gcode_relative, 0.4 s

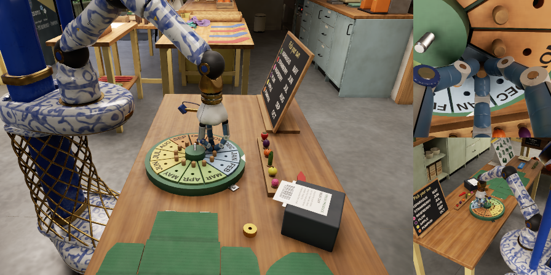R 602 -106 46, 2 2 -100, 48 88 2, 7, tips 0 -12 145, 9 6 146, -10 6 146. Base. Camera 824 -860 527, -26 83 -50, 95 30 0

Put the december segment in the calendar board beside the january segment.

G91 G1 X0.0 Y0.0 Z0.0 A0.1 B0.5 C0.0 S5.4
M100 (thumb) 0.0 -14.4 6.9
M100 (index) 18.0 10.5 12.0
M100 (middle) -17.9 10.0 12.0
